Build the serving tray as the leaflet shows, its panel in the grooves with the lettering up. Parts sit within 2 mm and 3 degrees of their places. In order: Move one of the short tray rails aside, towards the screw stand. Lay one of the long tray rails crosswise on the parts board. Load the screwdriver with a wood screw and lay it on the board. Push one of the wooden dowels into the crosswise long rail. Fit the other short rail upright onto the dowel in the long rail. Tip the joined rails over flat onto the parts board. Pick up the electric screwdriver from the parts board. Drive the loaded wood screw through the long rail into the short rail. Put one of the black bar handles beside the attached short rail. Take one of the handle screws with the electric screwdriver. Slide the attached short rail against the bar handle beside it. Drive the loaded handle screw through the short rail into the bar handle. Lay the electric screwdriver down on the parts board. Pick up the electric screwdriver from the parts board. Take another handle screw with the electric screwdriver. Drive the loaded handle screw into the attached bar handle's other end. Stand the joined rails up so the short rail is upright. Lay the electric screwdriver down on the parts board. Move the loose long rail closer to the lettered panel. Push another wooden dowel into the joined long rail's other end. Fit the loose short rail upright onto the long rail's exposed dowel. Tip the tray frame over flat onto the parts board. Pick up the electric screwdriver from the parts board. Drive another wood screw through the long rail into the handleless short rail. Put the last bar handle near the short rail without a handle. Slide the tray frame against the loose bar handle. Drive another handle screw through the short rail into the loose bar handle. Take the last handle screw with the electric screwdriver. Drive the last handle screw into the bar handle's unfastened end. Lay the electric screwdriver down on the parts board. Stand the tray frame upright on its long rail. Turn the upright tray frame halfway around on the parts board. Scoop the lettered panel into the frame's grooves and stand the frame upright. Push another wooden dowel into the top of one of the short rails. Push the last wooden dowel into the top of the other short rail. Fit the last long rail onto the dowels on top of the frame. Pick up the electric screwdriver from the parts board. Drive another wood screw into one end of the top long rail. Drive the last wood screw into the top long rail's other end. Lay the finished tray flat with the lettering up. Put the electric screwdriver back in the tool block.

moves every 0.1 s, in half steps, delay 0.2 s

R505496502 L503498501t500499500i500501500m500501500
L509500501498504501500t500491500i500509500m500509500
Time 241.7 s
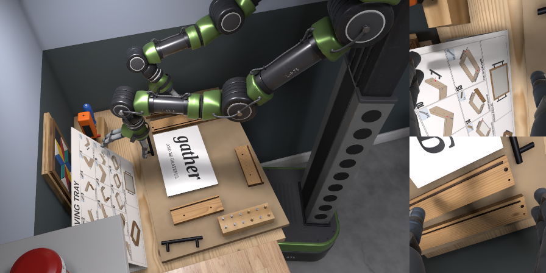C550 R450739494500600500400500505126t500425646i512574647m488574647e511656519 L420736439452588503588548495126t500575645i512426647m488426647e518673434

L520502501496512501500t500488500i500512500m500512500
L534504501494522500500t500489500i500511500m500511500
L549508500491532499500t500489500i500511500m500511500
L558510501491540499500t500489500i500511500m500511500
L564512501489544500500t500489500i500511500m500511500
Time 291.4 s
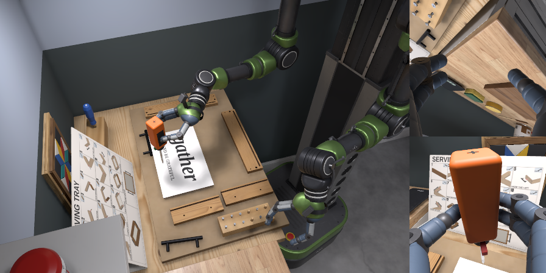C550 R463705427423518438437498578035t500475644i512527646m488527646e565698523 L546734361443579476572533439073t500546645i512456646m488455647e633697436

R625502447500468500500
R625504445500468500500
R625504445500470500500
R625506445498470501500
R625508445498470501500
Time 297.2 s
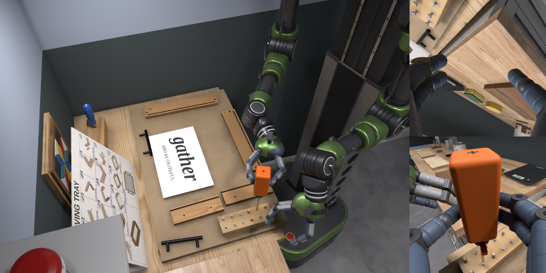C550 R533716393472518406404499528035t500475644i512527646m488527646e566698530 L546734360443579476572533439073t500546645i512456646m488455647e633697436

R503446503
R503450501
R503466501
hold
hold
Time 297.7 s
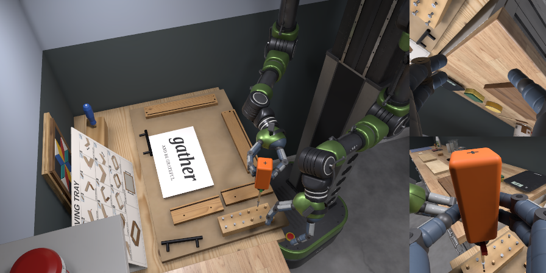C550 R534706394472518406404499528035t500475644i512527646m488527646e566697531 L546734361443579476572533439073t500546645i512456646m488455647e633697436

Rt500534485i500467485m500467486
hold
hold
R498500513499496509500
R492502524499490515500
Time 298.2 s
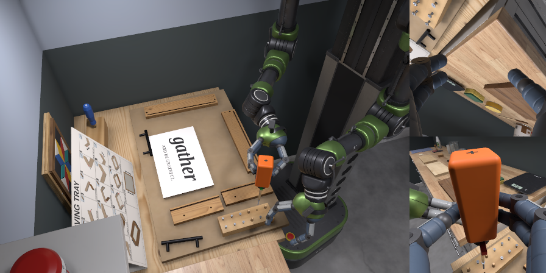C550 R534705394472518406404499528035t500474645i512526646m488526646e566697531 L546734360443579476572533439073t500546645i512456646m488455647e633697436

R486504539501484525500
R481504549501480532500t500536484i500469487m500469487
R480506558501476538500
R479508561500474540500
R478512563502474542500
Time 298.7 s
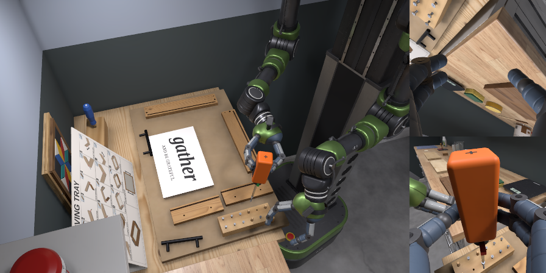C550 R531706399478515403403485520035t500473645i512526646m488526646e568697533 L546734360443579476572533439073t500546645i512456646m488455647e633697436

R477512561502474542500
R479514561505474543500
R478514559505474543500
R478518559507474542500
R478520557507474542500
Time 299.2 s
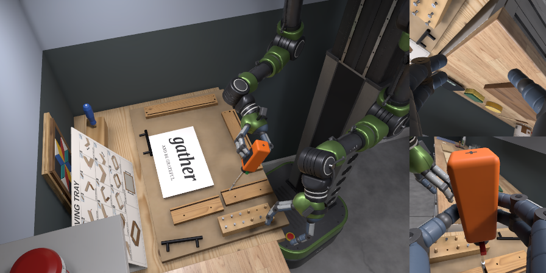C550 R527709412493512401410457501035t500473645i512526646m488526646e572697532 L546734361443579476572533439073t500546645i512456646m488455647e633697436

R480522556508474542500
R479524554508474542500
R479526554508474542500
R478530552510474541500
R480532552510474541500
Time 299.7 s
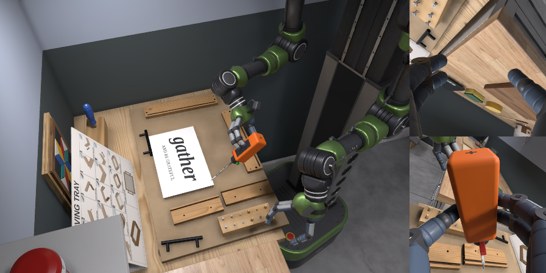C550 R523714423508516402428433483035t500473645i512526646m488526646e572697529 L546734361443579476572533439073t500546645i512456646m488455647e633697436

R480534550512474540500
R481536549512472540500
R481538547514472540500
R480540545513472538500
R480542545515472537500
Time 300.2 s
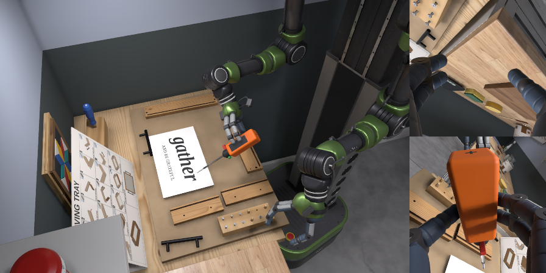C550 R518721434520528406454418466035t500473645i512526646m488526646e571697527 L546734361443579476572533439073t500546645i512456646m488455647e633697436

R482544545515472537500
R482544545515470537500
R482544545515470537500
R481542543515470537500
R481542543517470536500
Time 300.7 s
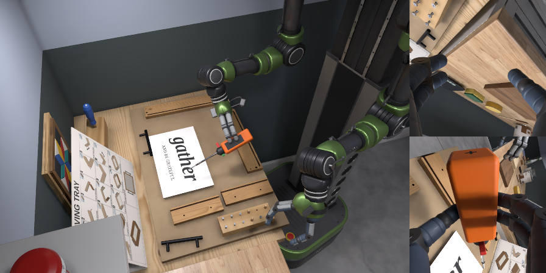C550 R514731443530543415486414451035t500473645i512525645m488526646e570698525 L546734361443579476572533439073t500546645i512456646m488455647e633697436

R481542543517470534500
R481540543517468534500
R481538543517468534500
R479536543517468534500
R480534545517468534500
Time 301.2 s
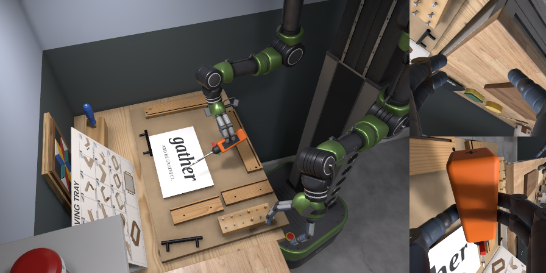C550 R510740452534560428519420442035t500473645i512525645m488526646e569698525 L546734361443579476572533439073t500546645i512456646m488455647e633697436

R480532545517468534500
R481528547516466533500
R481526547516466533500
R479524548516466533500
R479522548516466533500
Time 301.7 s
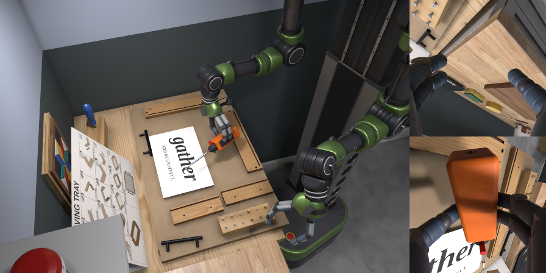C550 R506748461533576444550435442035t500473645i512525645m488526646e571698526 L546734361443579476572533439073t500546645i512456646m488455647e633697436

R479518548516466533500
R480514550516466533500
R478512550514466533500
R478510552513466531500
R478510552513464531500
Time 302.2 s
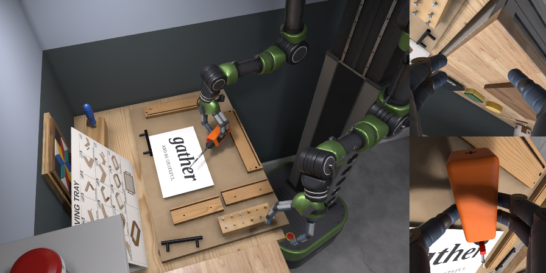C550 R500753473525589462578458453035t500473645i512525645m488526646e575697528 L546734361443579476572533439073t500546645i512456646m488455647e633697436

R478508552513464531500
R478508552513466531500
R480510545511470526500
R486516537510476522500
R492526524505484513500
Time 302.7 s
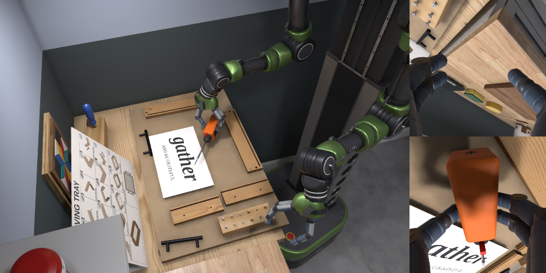C550 R495756483513596476594480472035t500473645i512525645m488526646e582695530 L546734361443579476572533439073t500546645i512456646m488455647e633697436

R498530513503492508500
R499524504
hold
hold
hold
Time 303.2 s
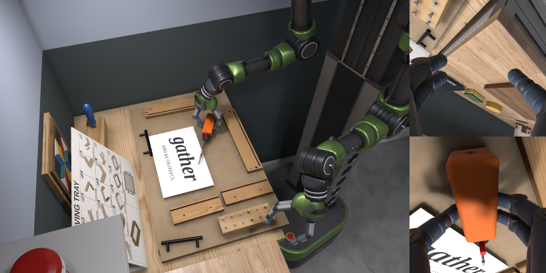C550 R494761486509597479597486479035t500473645i512526645m488526646e583695530 L546734361443579476572533439073t500546645i512456646m488455647e633697436

R501498502
hold
hold
hold
Rt500532487i500473490m500474491
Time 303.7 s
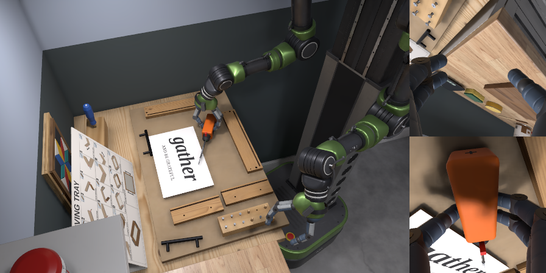C550 R494761486509597479597486479035t500473645i512526645m488526646e583695531 L546734361443579476572533439073t500546645i512456646m488455647e633697436

Rt500514496i500488497m500489497
Rt500499500i500501500m500501500
R500500500t500498500i500502500m500502500
Rt500497500i500503500m500502500
Rt500497500i500503500m500503500
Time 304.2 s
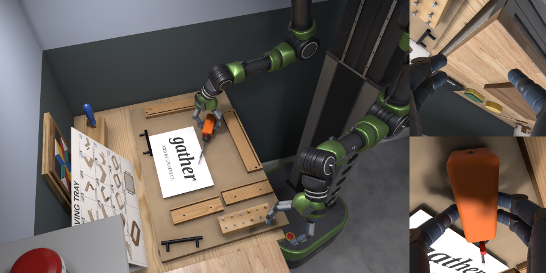C550 R494761486509597479597486479040t500471645i512528646m488528646e583695530 L546734361443579476572533439073t500546645i512456646m488455647e633697436

Rt500493500i500507500m500507500
Rm500508500
Rt500495500m500505500
hold
Ri500501501
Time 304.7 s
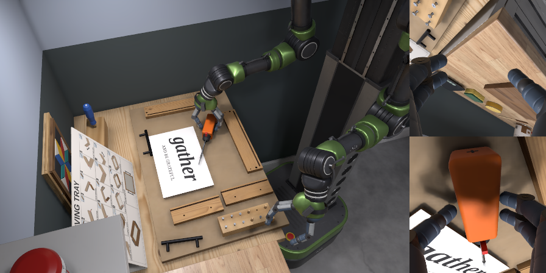C550 R493761486509597479597486479055t500464645i512535646m488536646e583695530 L546734361443579476572533439073t500546645i512456646m488455647e633697436

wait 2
R503484501 L499502509501506496500t500493500i500507500m500507500
R503470501 L497504516501512491500t500488500i500512500m500512500
R503452501 L495508527499522485500t500488500i500512500m500512500
R503442501 L493510534499528479500t500488500i500512500m500512500
R503444501 L493514541498532475500t500488500i500512500m500512500
R503454501 L490514544497534473500t500488500i500512500m500512500
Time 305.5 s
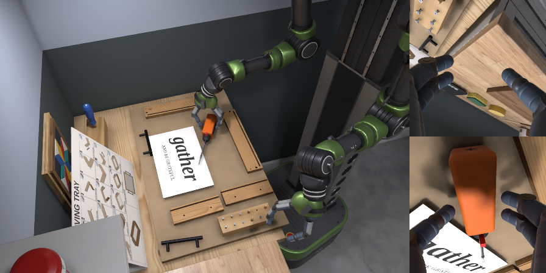C550 R494756486509597479597487479055t500464645i512536647m488536646e584695531 L545735363446582480569529434052t500535646i512467647m488466647e633697436

R503472501 L490516544499536473500t500496499i500503499m500503499
L490516544499538473500t500484494i500512496m500513496
L490516544499538473500t500497499i500502499m500503499
L491518546496538472500t500484495i500512497m500513497
L491518546496536472500t500503503i500498502m500499502
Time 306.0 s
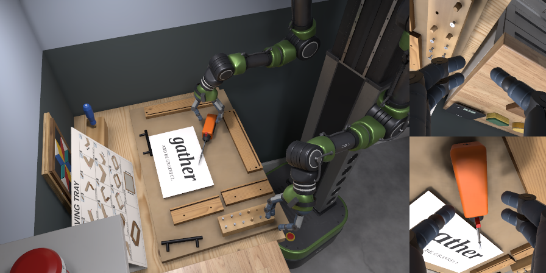C550 R494749486509597479597486479055t500464645i512536647m488536646e584695531 L543739372459591491555516418021t500519643i512480645m488480645e631698433

L491520546499536473500t500494499i500505500m500505499
L490518544499538473500t500507503i500496502m500495502
L488520545499538473500t500505502
L489520546499538473500
L489520546499536473500i500498501m500498501
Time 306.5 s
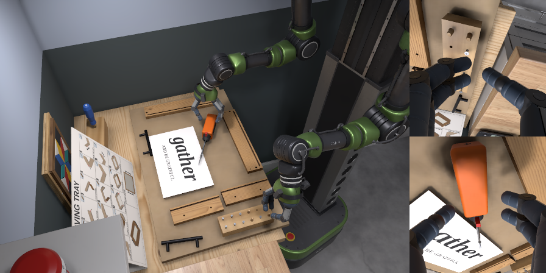C550 R494749486509597479597486479055t500464645i512536647m488536646e584695531 L541743382476597498533506406015t500516644i512484645m488484645e628698430

L490518544498534475500
L491518539498532477500
L494514532500526481500
L496510525499520485500
L499506515
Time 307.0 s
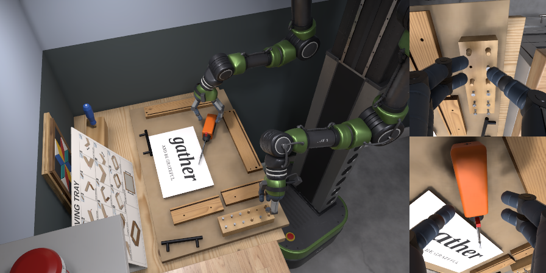C550 R494749486509597479597486479055t500464645i512536647m488536646e584695531 L539747390495600500509500400022t500520645i512481647m488481647e624698428

hold
hold
hold
hold
hold
hold
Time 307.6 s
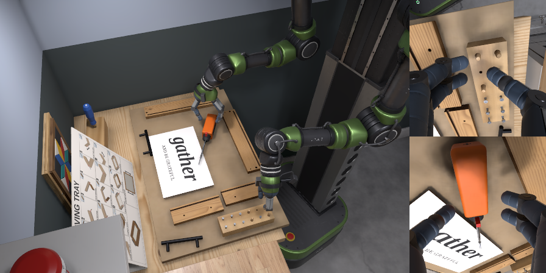C550 R494749486509597479597486479055t500464645i512536647m488536646e584695531 L539749393499600500503500400022t500520645i512481647m488481647e623698428

L502498499
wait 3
L503518501499500498500t500497500i500503500m500503500
L503536501t500492497i500506498m500506498
L503546501t500498500i500503500m500503500
L501542502t500491497i500507498m500507498
L503526501t500503502i500499501m500499501
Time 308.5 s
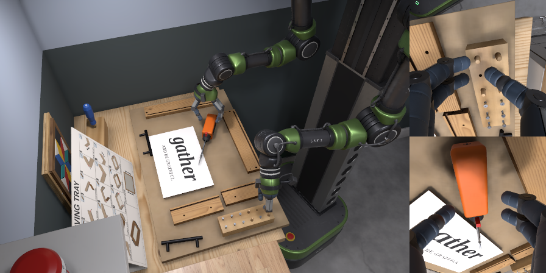C550 R494749486509597479597486479055t500464645i512536647m488536646e584695531 L539753393500600500503500400013t500515644i512485646m488485646e623698428

Li500499501
L502504499t500505502
hold
hold
hold
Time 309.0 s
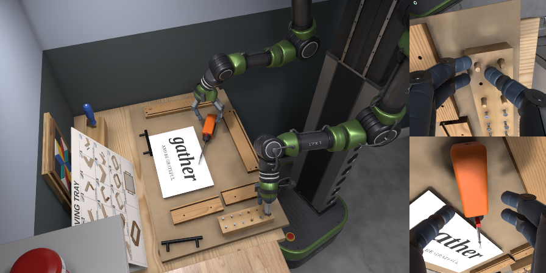C550 R494749486509597479597486479055t500464645i512536647m488536646e584695531 L539757393500600500503500400016t500517646i512484647m488484647e623698428

Lt500495500i500505500m500504500
L501498502m500505500
Lt500494500i500506500m500505500
Lt500494500i500506500m500505500
Lt500494500i500506500m500505500
Lt500494500i500506500m500505500
Lt500500499i500501499m500506499
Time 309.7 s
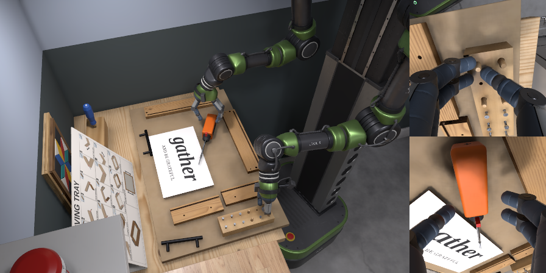C550 R494749486509597479597486479055t500464645i512536647m488536646e584695531 L539756393500600500503500400002t500510646i512491647m488490647e623698428

Lt500496498i500505498m500502499
Lt500492496i500508496m500503498
Lt500489495i500510496m500504497
hold
Li500511495
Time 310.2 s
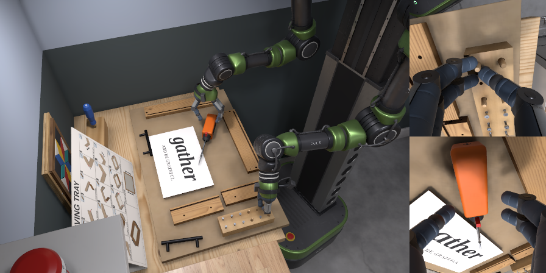C550 R494749486509597479597486479055t500464645i512536647m488536646e584695531 L539756393500600500503500400000t500508645i512491647m488495645e623698428

hold
hold
hold
hold
hold
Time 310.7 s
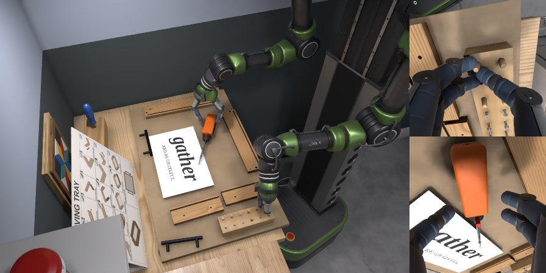C550 R494749486509597479597486479055t500464645i512536647m488536646e584695531 L539757393500600500503500400000t500507645i512491647m488497644e623698428

hold
hold
hold
hold
hold
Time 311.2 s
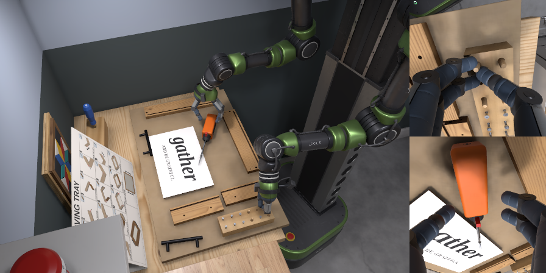C550 R494749486509597479597486479055t500464645i512536647m488536646e584695531 L539756393500600500503500400000t500507645i512491647m488497644e623698428

hold
L503484501t500493497i500512495
L501466502502502499500
L501448504
L500438513501504502500
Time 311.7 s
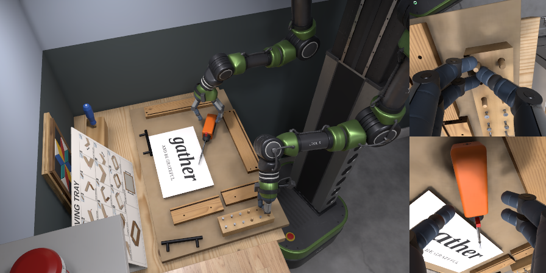C550 R494749486509597479597486479055t500464645i512536647m488536646e584695531 L539755393500600500503500400000t500507645i512491647m488497644e623698428

L498438541501510504500
L495446576503516503500
L493464606505520502500
L492482622505518502500
L493506628506516500500
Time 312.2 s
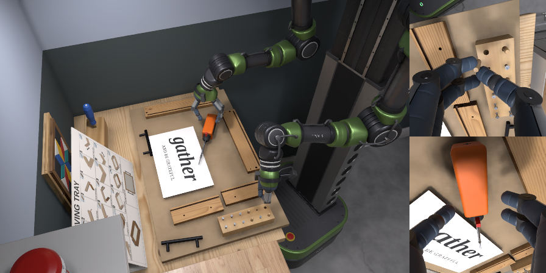C550 R494749486509597479597486479055t500464645i512536647m488536646e584695531 L538744400499600501496501400000t500507645i512491647m488497644e624698428

L492522626506514498500
L494528619505516496500
L497526610505518496500
L500520589505518496500
L501514568505516496500
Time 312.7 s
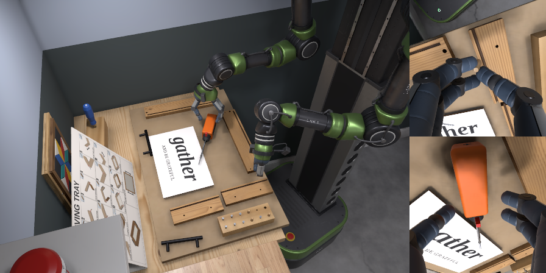C550 R494749486509597479597486479055t500464645i512536647m488536646e584695531 L536746425500600504485504401000t500507645i512491647m488497644e623698427

L501506540504510499500
L501502521
hold
hold
Li500513494
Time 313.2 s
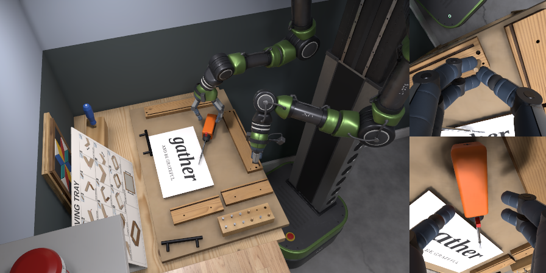C550 R494749486509597479597486479055t500464645i512536647m488536646e584695531 L536748437502600506476506403000t500507645i512491647m488497644e622698428

hold
L502506499502500499500
L502520499501500497500
L503532497503500497500
L503536497502500495500
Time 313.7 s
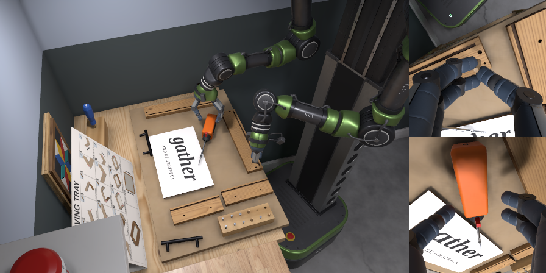C550 R494749486509597479597486479055t500464645i512536647m488536646e584695531 L536749437502600506476507403000t500507645i512491647m488497644e622698428

L504530499
L502518499
hold
hold
L503500501
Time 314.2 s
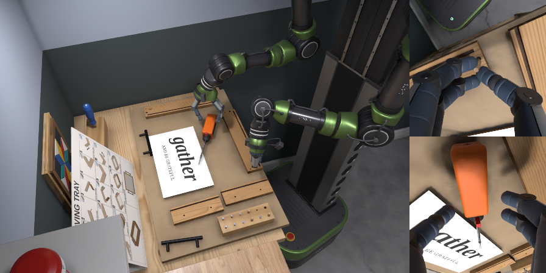C550 R494749486509597479597486479055t500464645i512536647m488536646e584695531 L536755436505600508477509403000t500507645i512491647m488497644e621698428

hold
L503502501t500494498
L503506501502500499500
L503510501
L502512499
L502510499
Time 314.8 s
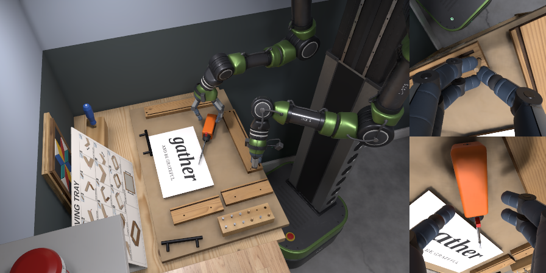C550 R494749486509597479597486479055t500464645i512536647m488536646e584695531 L536756436505600508477509403000t500507645i512491647m488497644e621698428

L502506499
hold
hold
hold
hold
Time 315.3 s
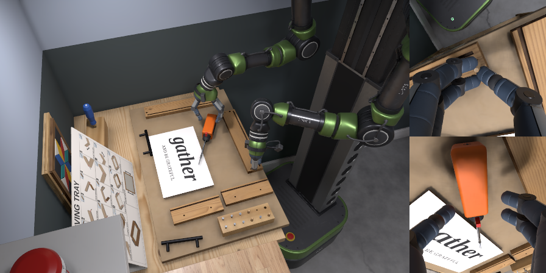C550 R494749486509597479597486479055t500464645i512536647m488536646e584695531 L536757436505600508477509403000t500507645i512492647m488497644e621698428

Lt500496499i500506498m500501500
L501500502t500500499i500499501m500499500
Lt500502500i500494502m500498500
Lt500504500i500492502m500497500
Lt500505501i500492501m500496500
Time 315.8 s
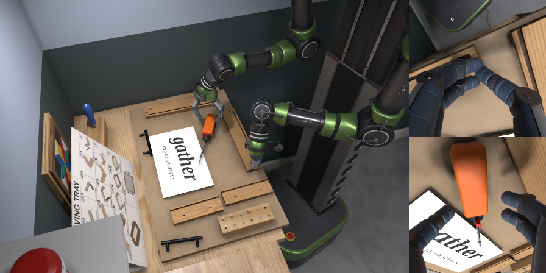C550 R494749486509597479597486479055t500464645i512536647m488536646e584695531 L536757436505600509477509403000t500508645i512493646m488496644e621698428

Lt500508500i500491500m500493501
Lm500492501
Li500497500m500493502
Lt500502500
Lm500497501
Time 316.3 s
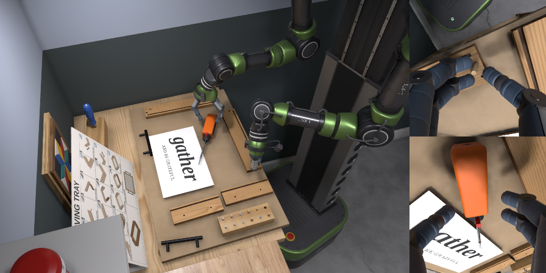C550 R494749486509597479597486479055t500464645i512536647m488536646e584695531 L536757436505600509477509403013t500516645i512484647m488488645e621698428

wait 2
L502488499
L503476501
L504470505
L507472513
L509482520
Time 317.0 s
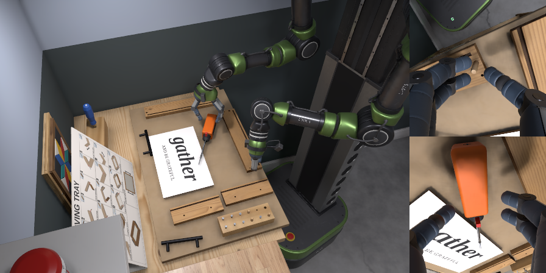C550 R494749486509597479597486479055t500464645i512536647m488536646e584695531 L536755436505600509477509403015t500516645i512484647m488485646e621698428

L512492528
L509502526
L507510519
hold
hold
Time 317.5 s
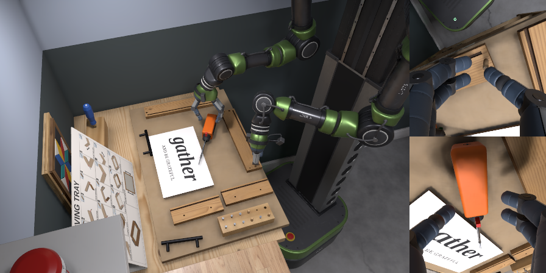C550 R494749486509597479597486479055t500464645i512536647m488536646e584695531 L537753441505600508477509403015t500516645i512484647m488485646e621698428

L503502501
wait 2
L503504501t500501501
L503508501
L503510501
L503510501
L503510501
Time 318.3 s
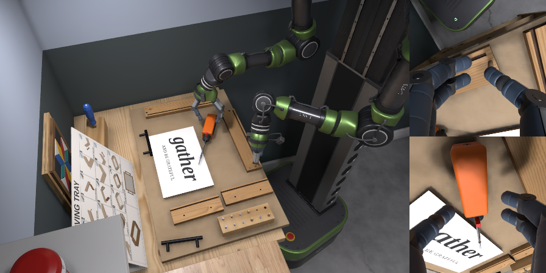C550 R494749486509597479597486479055t500464645i512536647m488536646e584695531 L537754442505600508477509403015t500516645i512484647m488485646e621698428

L503510501
L503510501
L504510501
R500498500 L504510501
L504512501
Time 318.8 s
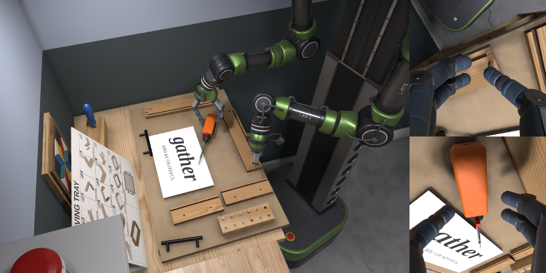C550 R494749486509597479597486479055t500464645i512536647m488536646e584695531 L537755442505600508477509403014t500516645i512484647m488485646e621698428

hold
L504512501t500502501
hold
L504512501t500504502
hold
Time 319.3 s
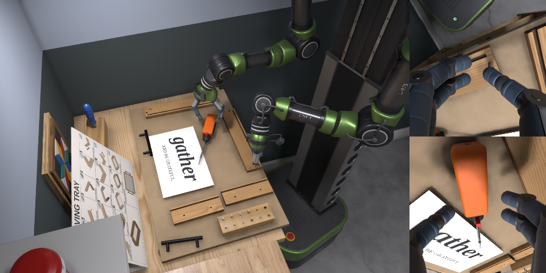C550 R494748486509597479597486479055t500464645i512536647m488536646e584695531 L537755442504600508477509403013t500515645i512484647m488485646e621698428

L503512501
Lt500505502
hold
L504512501t500506502
Lt500506503
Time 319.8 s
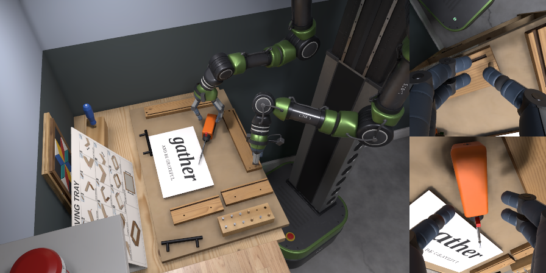C550 R494748486509597479597486479055t500464645i512536647m488536646e584695531 L537755442505600508477509403013t500515645i512484647m488485646e621698428

hold
hold
L502490499
L503482501t500505502
L502470499
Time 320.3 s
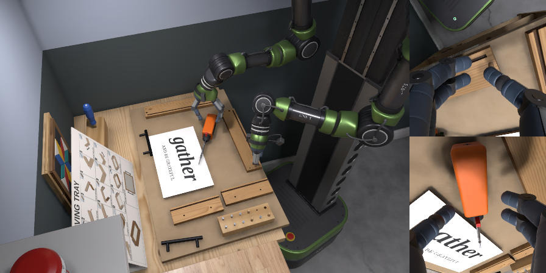C550 R494748486509597479597486479055t500464645i512536647m488536646e584695531 L537755442504600508477509403014t500516645i512484647m488485646e621698428

L502466499t500499499
L502474499t500497498
hold
L502494499t500498499
hold
